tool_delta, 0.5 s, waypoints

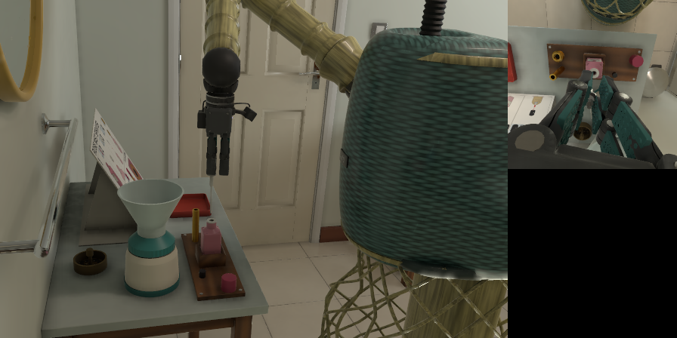R -60 414 1116, 0 100 1, 2 1 -100, 12. Camera 678, 2 35 94, 100 -6 0

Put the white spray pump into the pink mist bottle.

R503507506499500498488
